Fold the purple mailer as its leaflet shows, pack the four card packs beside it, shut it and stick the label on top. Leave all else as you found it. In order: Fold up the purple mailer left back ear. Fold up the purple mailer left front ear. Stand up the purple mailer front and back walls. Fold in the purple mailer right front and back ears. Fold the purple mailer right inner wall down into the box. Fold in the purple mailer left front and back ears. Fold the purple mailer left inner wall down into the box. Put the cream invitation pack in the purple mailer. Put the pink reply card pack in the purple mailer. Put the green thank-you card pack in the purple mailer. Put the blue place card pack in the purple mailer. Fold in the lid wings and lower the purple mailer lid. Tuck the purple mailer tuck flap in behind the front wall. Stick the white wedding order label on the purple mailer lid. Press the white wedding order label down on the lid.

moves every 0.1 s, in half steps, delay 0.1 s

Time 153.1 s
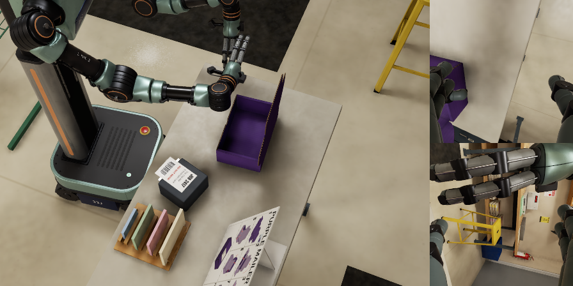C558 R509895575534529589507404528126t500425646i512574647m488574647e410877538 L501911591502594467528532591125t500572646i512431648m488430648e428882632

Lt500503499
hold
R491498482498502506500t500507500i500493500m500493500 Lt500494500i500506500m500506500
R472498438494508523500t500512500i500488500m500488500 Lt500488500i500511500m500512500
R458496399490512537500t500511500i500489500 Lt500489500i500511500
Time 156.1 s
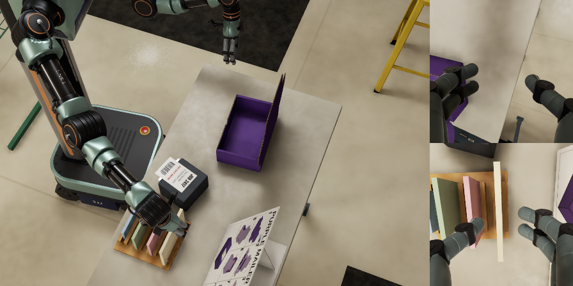C558 R451901423509598520592500461040t500471646i512528647m488528647e396842475 L501911591502594467528531591056t500537646i512465647m488465647e428882632

R499498504
hold
hold
hold
R498496506
R499496508 L499498504
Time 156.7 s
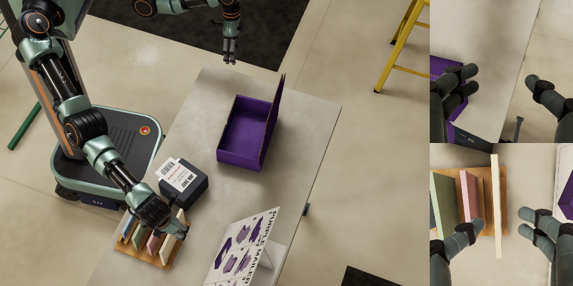C558 R451901423509598519592500461040t500471646i512528647m488528647e396842475 L501911591502594467528531591056t500537646i512465647m488465647e428882632

R497496508
R497496508
hold
hold
R491522514503500499500
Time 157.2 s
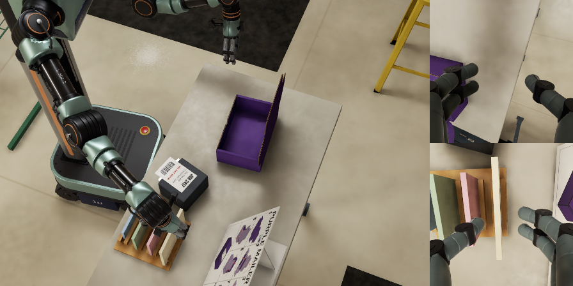C558 R451901424509598519592500461040t500471646i512528647m488528647e396843475 L501911591502594467528531591056t500537646i512465647m488465647e428882632

R487546521506500496500
R487548515504500495500
R493538508500500494500
R496520505 L499498504
hold
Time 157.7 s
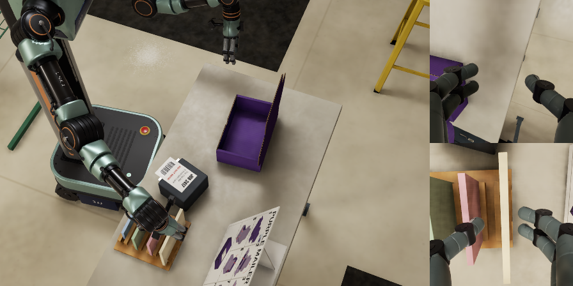C558 R449912426512597522592497461040t500471645i512528647m488528647e391850476 L501911591502594467528531591056t500537646i512465647m488465647e428882632

R499496504
hold
Rt500504500i500496500m500496500
Rt500505500i500495500m500495500
Rt500505500i500495500m500495500
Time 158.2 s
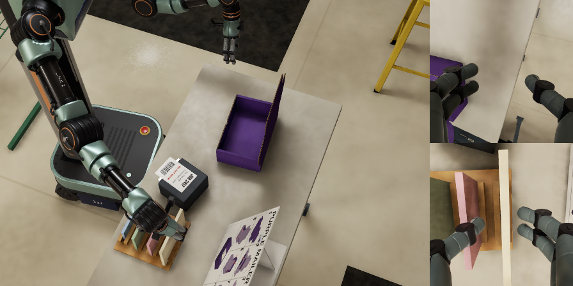C558 R449912426512597521592497461034t500474645i512525647m488525647e391850476 L501911592502594467528531591056t500537646i512465647m488465647e428882633

Rt500505500i500495500m500495500
Rt500505500i500495500m500495500
Rt500505500i500495500m500495500
Rt500505500i500495500m500495500
Rt500505500i500495500m500495500
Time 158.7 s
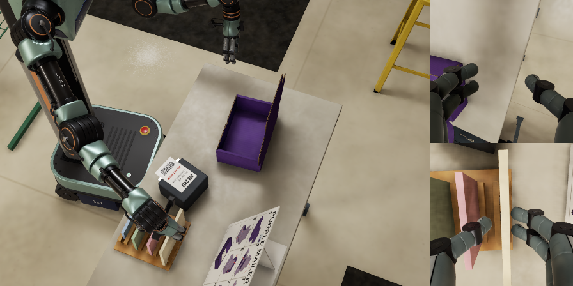C558 R449912426512597521592497461020t500481645i512518647m488518647e391850476 L501911592502594467528531591056t500537646i512465647m488465647e428882633

Rt500505500i500495500m500495500
Rt500505500i500495500m500495500
Rt500505500i500495500m500495500
Rt500505500i500495500m500495500
Rt500503500i500495500m500494500
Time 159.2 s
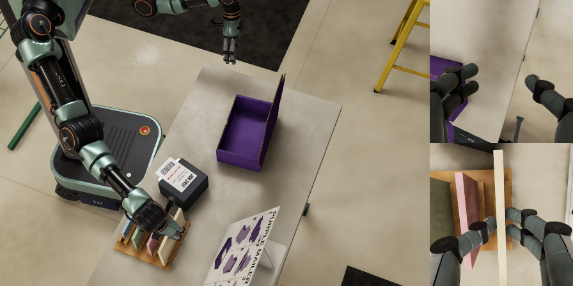C558 R449912426512597521592497461006t500488646i512511647m488511647e391850476 L501911592502594467528531591056t500537646i512465647m488465647e428882633

Rt500503499i500497499m500497499
Rt500509496i500494497m500494497
Rt500515493i500490495m500490495
Rt500515492i500489495m500489495
Rt500516493i500488495m500488495
Rt500515493
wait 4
R497494503
hold
hold
R497496503
hold
R497490503
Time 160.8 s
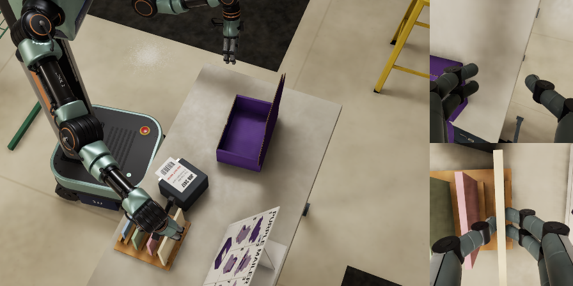C558 R449912426512597521592497461004t500489645i512510647m488510647e391850476 L501911592502594467528531591056t500537646i512465647m488465647e428882633

R497464503
R496434505499502502500
R498420506501502504500
R499420508
R504426520
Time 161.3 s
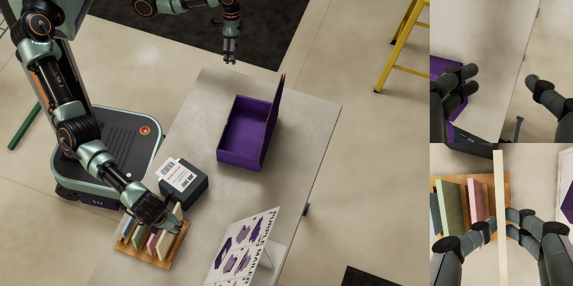C558 R449896427511597521592499461004t500489645i512510647m488510647e390847474 L501911592502594467528531591056t500537646i512465647m488465647e428882633

R509436535501498498500
R519462563499498496500
R527486589496498492500
R531498603497498491500
R531498603499498489500
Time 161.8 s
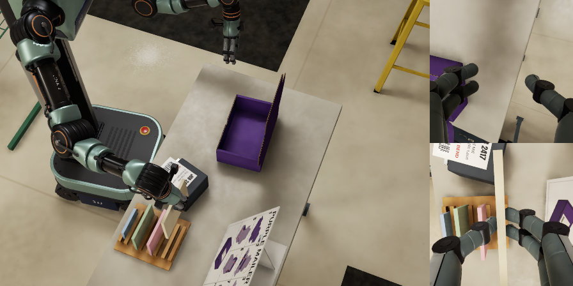C558 R455888442514597519592494462004t500489645i512510647m488510647e385853475 L501911592502594467528531591056t500537646i512465647m488465647e428882633

R531498601499496489500
R532498599497496489500
R534498600497498489500
R532498599497498491500
R532498599497498491500
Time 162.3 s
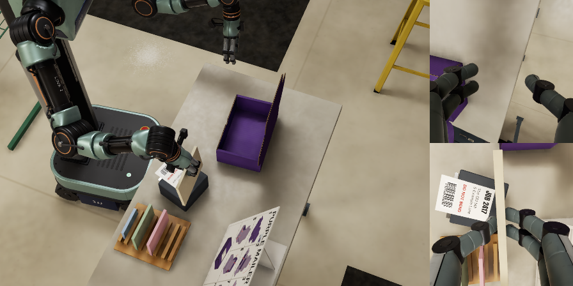C558 R465888472524596516592483465004t500489645i512510647m488510647e383867484 L501911592502594467528531591056t500537646i512465647m488465647e428882632

R532498599497498489500
R531498601497496489500
R530498599497496489500
R531496601496498486500
R531498601494498485500
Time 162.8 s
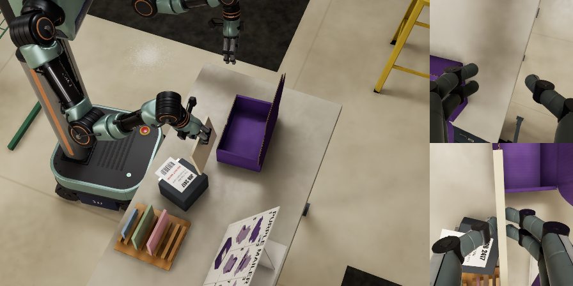C558 R475888498534593514590472468004t500489645i512510647m488510647e390879503 L501911592502594467528531591056t500537646i512465647m488465647e428882632

R530498599496498488500
R533498597496498488500
R541508592494496485500
R551518580495498484500
R564534547494498481500
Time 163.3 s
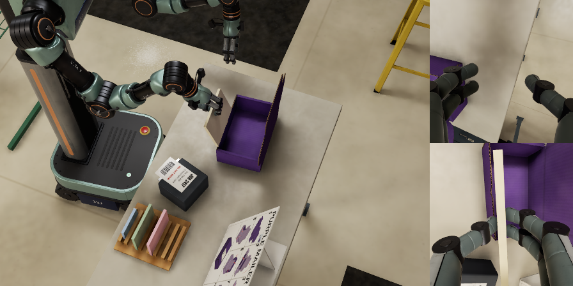C558 R487891523546588511586459471004t500489645i512510647m488510647e397885535 L501911592502594467528531591056t500537646i512465647m488465647e428882632

R574548512492498478500
R575558489493500477500
R571558477492500478500
R558554477495500484500
R546546482498500487500
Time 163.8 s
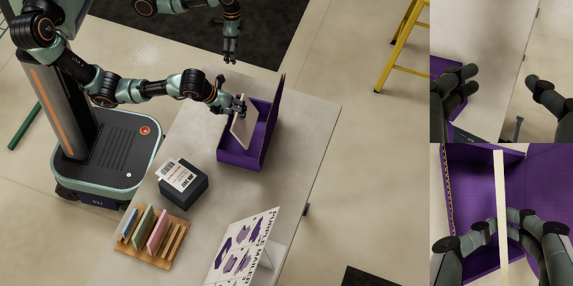C558 R505904523559580506579444475004t500489645i512510647m488510647e398885539 L501911592502594467528531591056t500537646i512465647m488465647e428882632

R530538487499502491500
R520532490
R516530491
R513528492
R508516494
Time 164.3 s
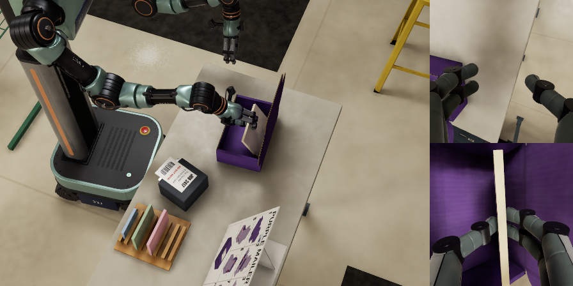C558 R514916520563578505576440475004t500490645i512510647m488510647e400884536 L501911592502594467528532591056t500537646i512465647m488465647e428882632

R501502498
hold
L497498501
hold
hold
R498498499
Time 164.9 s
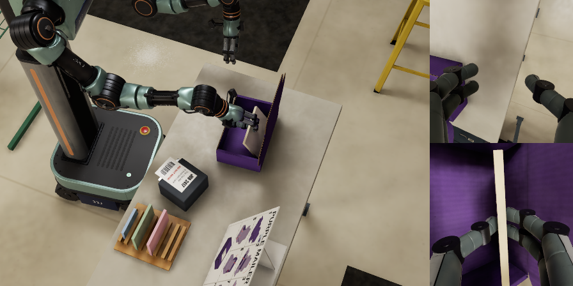C558 R514917519563577505576440475004t500490645i512510647m488510647e400884535 L501911592502594467528532591056t500537646i512465647m488465647e428882632

R499498497
hold
hold
hold
R499504502502500513500t500507497i500494498m500494498
R499512504506498525500t500499500i500499500m500499500
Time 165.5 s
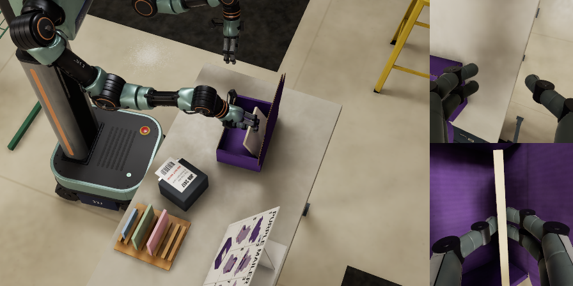C558 R514917519560580505578443475004t500489645i512510647m488510647e402883535 L501911592502594467528531591056t500537646i512465647m488465647e428882632

R499516504509498528500t500499500i500502500m500502500
R497524501509500528500t500498500i500503500m500503500
R496522501508500528500t500498499i500505500m500504500
R493520502509500528500t500494499i500508500m500508500
R488518504511500531500t500485499i500515500m500517499
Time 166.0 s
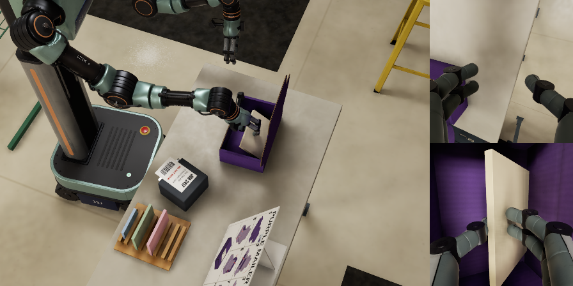C558 R513923520537592513590468471017t500482646i512515647m488517647e414873530 L501911592502594467528531591056t500537646i512465647m488465647e428882632

R484518505509500535500t500483499i500514500m500518499
R482514504509500535500t500485499m500513499
R479508506509500530500t500491499m500503500
R484480503m500498500
R493450502499500496500t500500499
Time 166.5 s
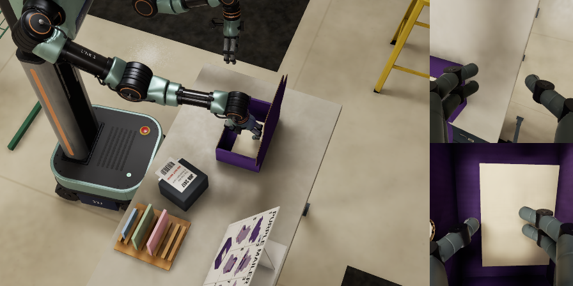C558 R509926521511597521595495470050t500463645i512529647m488532646e424859527 L502912592502594467528531591056t500537646i512465647m488465647e428882632

R494424498497500489500t500505501m500498501
R490408492t500506501m500498500
R475424468500502500500t500505501m500499500
R453456438
R441482419501502503500
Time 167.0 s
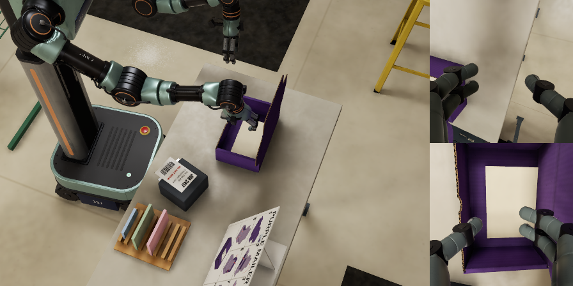C558 R503907514516597519595490469043t500469645i512529647m488529647e418866523 L501912592502594467528532591056t500537646i512465647m488465647e428882632

R438490416501502503500
R436492415501502503500
R436494415501502504500
R439494418501502504500
R439492418501502503500
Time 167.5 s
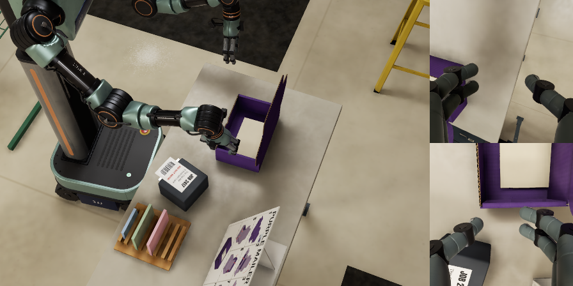C558 R486906490514597520594493467043t500470645i512529647m488529647e406870506 L501911592502594467528532591056t500537646i512465647m488465647e428882632

R439492418501502503500
R436492415501502503500
R438494416501504503500
R438492416501504503500
R439492418501502503500
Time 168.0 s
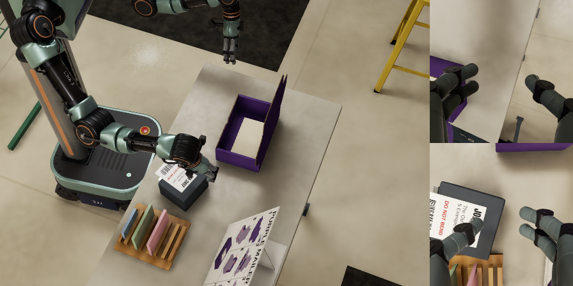C558 R469904466513597521593495464043t500470645i512529647m488529647e393867489 L501911592502594467528531591056t500537646i512465647m488465647e428882633

R439494418501502504500
R436492415
R437492418499502502500
R437492418499502502500
R437492418501502503500
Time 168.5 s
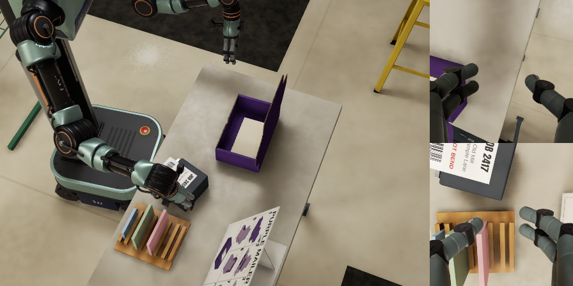C558 R452903443511597521593498463043t500470645i512529647m488529647e383859477 L501911592502594467528531591056t500537646i512465647m488465647e428882633

R432500433501502503500
R427512454499502502500
R441512474
R475504492
hold
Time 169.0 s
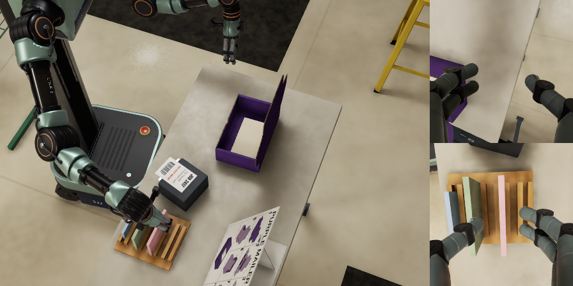C558 R438905431510597522592499461043t500470645i512529647m488529647e374855472 L501911591502594467528531591056t500537646i512465647m488465647e428882633

R501498504499500502500
hold
hold
R497508503
R499522504
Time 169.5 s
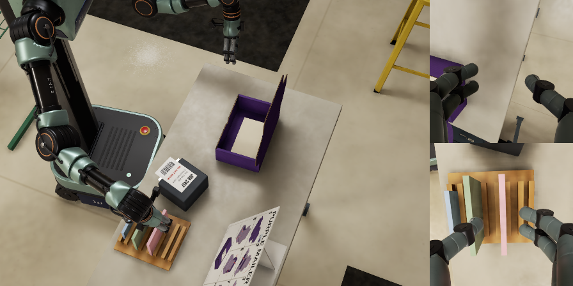C558 R438906431509597522592500461043t500470645i512529647m488529647e374855472 L501911592502594467528531591056t500537646i512465647m488465647e428882633

R499532504
R499532504500502500500
R499532504
R499532504
R497522503
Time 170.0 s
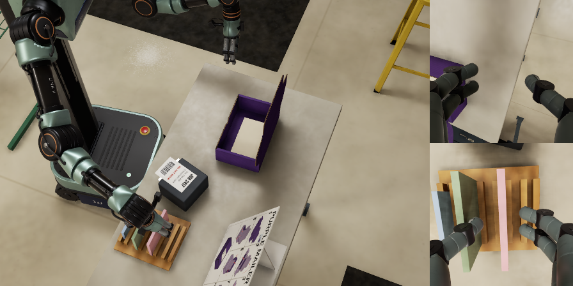C558 R438916431509597522592500461043t500470645i512529647m488529647e376858474 L501911592502594467528531591056t500537646i512465647m488465647e428882633

R497506503
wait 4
R499496504
hold
hold
Rt500502500i500498500m500498500
R499496504t500505500i500495500m500495500
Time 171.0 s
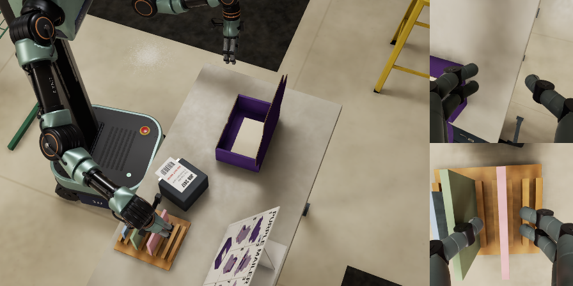C558 R438917431509597522592500461042t500470645i512529647m488529647e376858475 L501911592502594467528531591056t500537646i512465647m488465647e428882633

Ri500495500
Rt500505500i500495500m500495500
Rt500505500i500495500m500495500
Rt500505500i500495500m500495500
Rt500505500i500495500m500495500
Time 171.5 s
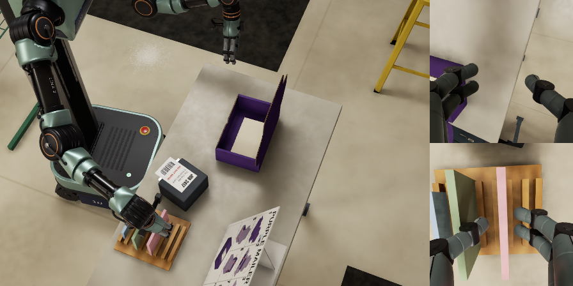C558 R438917431509597522592500461028t500477645i512522647m488522647e376858475 L501911592502594467528531591056t500537646i512465647m488465647e428882633

Rt500505500i500495500m500495500
Rt500505500i500495500m500495500
Rt500505500i500495500m500495500
Rt500505500i500495500m500495500
Rt500505500i500495500m500495500
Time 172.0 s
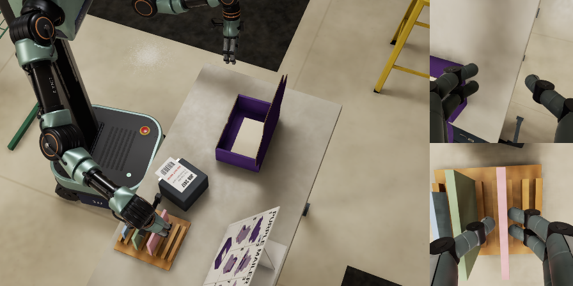C558 R438917431509597522592500461013t500485645i512515647m488515647e376858475 L501911592502594467528531591056t500537646i512465647m488465647e428882633

Rt500505500i500495500m500495500
Rt500505500i500495500m500495500
Rt500501499i500498499m500499499
Rt500507496i500494497m500495497
Rt500512494i500491496m500491496
Rt500515493i500489495m500489495
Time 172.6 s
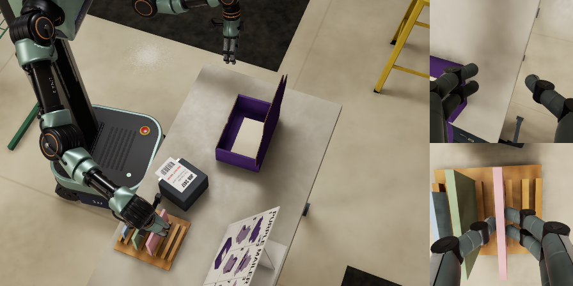C558 R438917431509597522592500461005t500489645i512511647m488511646e376858475 L501911592502594467528531591056t500537646i512465647m488465647e428882633

R497496503
Ri500489495
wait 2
R497464501
R497432501501500498500
R497420501
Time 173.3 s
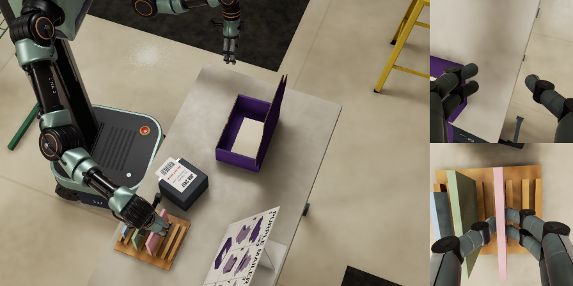C558 R438912431509597522592500461004t500489645i512510646m488510646e374856473 L501911591502594467528531591056t500537646i512465647m488465647e428882633

R498420506
R505426516501498498500
R513434532
R526460561499498496500
R537484584497500491500
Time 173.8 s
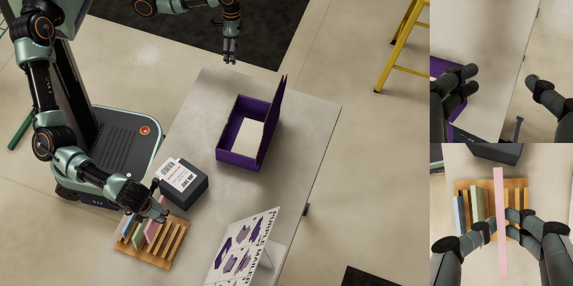C558 R441893436511597522592498461004t500489645i512510646m488510646e372854471 L501911591502594467528531591056t500537646i512465647m488465647e428882633

R542496594497500489500
R544496597497498489500
R544498597497498491500
R544498595497498491500
R544496595497498491500
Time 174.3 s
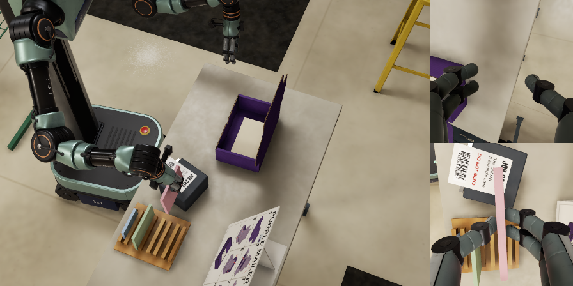C558 R453893461520596518592488463004t500489645i512510646m488510646e371863477 L501911592502594467528531591056t500537646i512465647m488465647e428882633

R544496595497498489500
R544498597497500489500
R544498597497500491500
R544496597497498491500
R543496592497498491500
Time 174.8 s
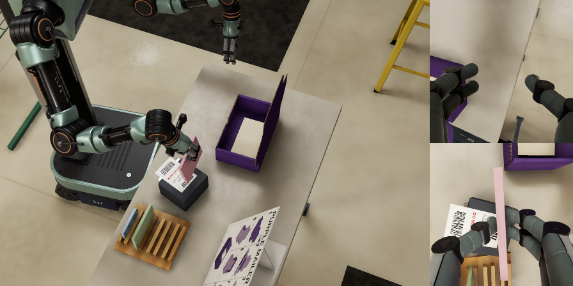C558 R465893484528595516591479464004t500489645i512510646m488510646e380874490 L501911591502594467528531591056t500537646i512465647m488465647e428882632

R544496595497498491500
R544496595497498491500
R544496597496498488500
R544498595496500488500
R549502588496500488500
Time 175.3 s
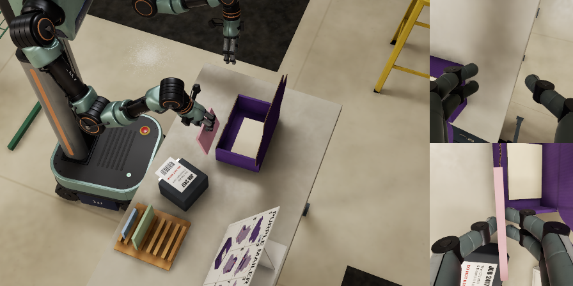C558 R479892512537592513589469467004t500489645i512510646m488510646e395885523 L501911592502594467528531591056t500537646i512465647m488465647e428882632

R557510580494498485500
R569524553493498483500
R580540520492500478500
R582548494491500476500
R575552477493500477500
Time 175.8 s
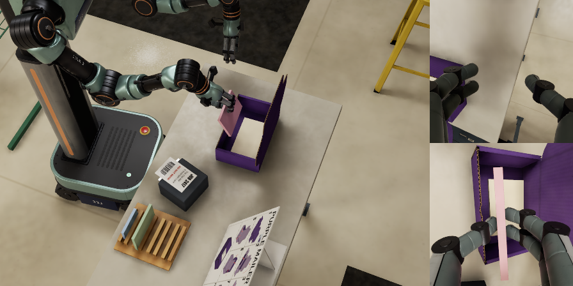C558 R498899526551586508583453470004t500489645i512510646m488510646e400884540 L501911592502594467528532591056t500537646i512465647m488465647e428882632

R559548474494500481500
R545544479496502488500
R530538485498502493500
R520534490
R516532491
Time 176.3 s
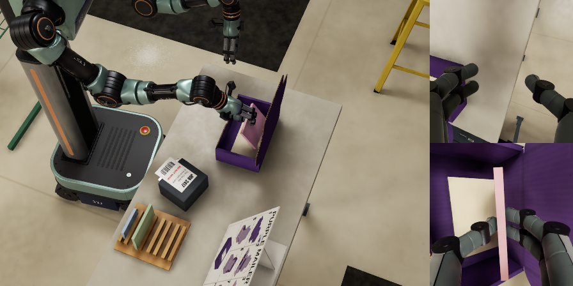C558 R512911521560580504577443471004t500490645i512510646m488510646e402883537 L501911592502594467528531591056t500537646i512465647m488465647e428882632

R513528492
R508518494
R501504498
hold
hold
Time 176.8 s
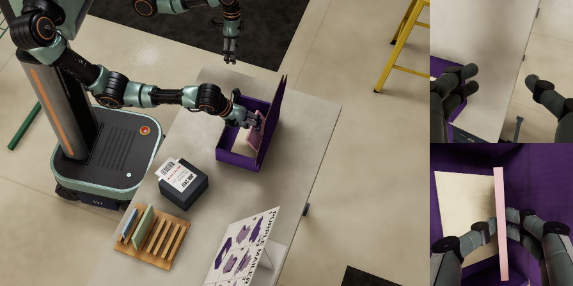C558 R516917520561579504577443471004t500490645i512510646m488510646e403882536 L501911592502594467528532591056t500537646i512465647m488465647e428882632

hold
hold
R498498499
hold
R498496499
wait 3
R500504500501500509500t500507497i500494498m500495498
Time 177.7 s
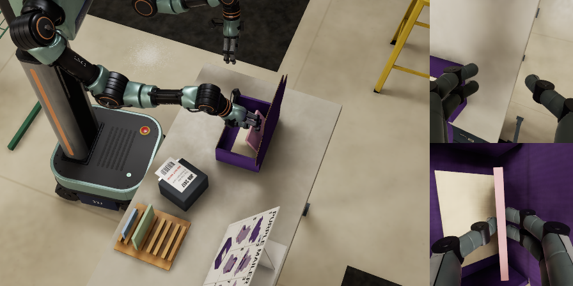C558 R515917520561579504577443471004t500490645i512510646m488510646e403882535 L501911592502594467528532591056t500537646i512465647m488465647e428882632

R503512499504500518500t500501500i500499500m500499500
R503516497507500523500t500498500i500501500m500501500
R501522498510500527500t500498500i500503500m500503500
R497522501511500531500t500497499i500504500m500504500
R491520503511500531500t500493499i500509500m500508500
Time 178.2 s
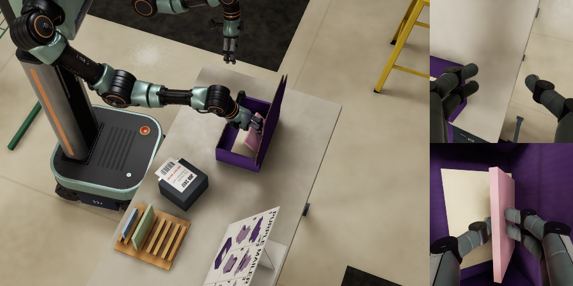C558 R516921519547588509585458469009t500486646i512512647m488513646e411876532 L501911592502594467528532591056t500537646i512465647m488465647e428882632

R481514506510500527500t500483499i500516500m500518500
R476506509509500524500t500482499m500518499
R483476507508500522500t500485499
R491446501506500519500t500491500m500502500
R482422496504500512500t500501501m500497501
